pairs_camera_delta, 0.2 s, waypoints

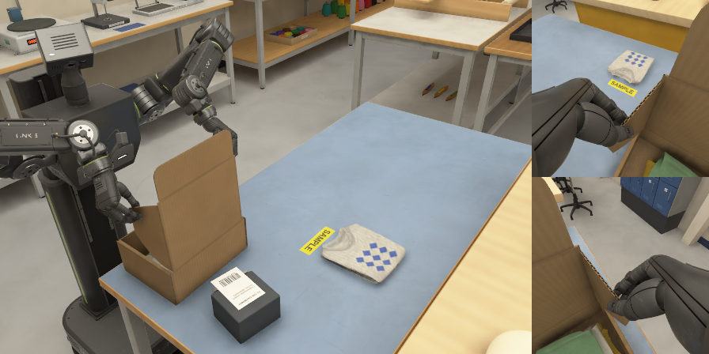R -288 79 1046, 58 57 58, -3 73 -68, 1, tips 14 35 105, 18 50 106, 4 48 105, -10 46 102, -23 44 92. L -109 -41 1217, -4 100 -3, -96 -5 -28, 1, tips 13 -32 105, 16 -45 106, 3 -44 105, -10 -41 102, -23 -40 92. Base. Camera 882, -4 -84 -55

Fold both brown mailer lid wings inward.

R: position x=-2 y=+7 z=-7 rotation rx=+0.0 ry=-7.7 rz=-5.4 grip=-1 thumb thumb_x=-4 thumb_y=+11 thumb_z=-5 index index_x=-1 index_y=-12 index_z=-4 middle middle_x=+0 middle_y=-3 middle_z=-1 ring ring_x=-1 ring_y=-1 ring_z=+0 little little_x=+0 little_y=+1 little_z=+0 | L: position x=+8 y=+0 z=+3 rotation rx=+0.4 ry=+7.5 rz=+5.5 grip=-1 thumb thumb_x=-1 thumb_y=-16 thumb_z=-5 index index_x=+0 index_y=+11 index_z=-4 middle middle_x=+0 middle_y=+0 middle_z=+0 ring ring_x=+0 ring_y=+0 ring_z=+0 little little_x=+0 little_y=-1 little_z=+0 | base forward=+0 left=-1 turn_left=+0.0
